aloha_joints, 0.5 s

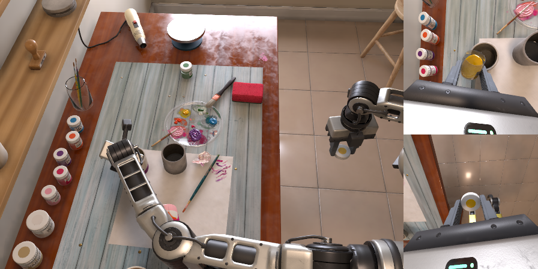R joints 100 -10 -97 63 -77 87 -118, 440 119 198, 0 0 -100, 18 -98 0, 42. L joints 25 76 -21 52 -100 54 -47, 429 735 108, 47 26 -84, -14 -92 -37, 41. Torso joints 368. Camera -223 395 1138, 59 9 -80, 10 -99 -4
[0.435, 1.335, -0.361, 0.906, -1.752, 0.935, -0.814, 0.38, 1.749, -0.180, -1.687, 1.102, -1.349, 1.522, -2.056, 0.38, 0.368]

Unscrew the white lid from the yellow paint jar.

[0.804, 1.191, -0.594, 0.844, -2.269, 1.219, -0.752, 0.29, 1.749, -0.180, -1.686, 1.103, -1.349, 1.522, -2.055, 0.29, 0.368]
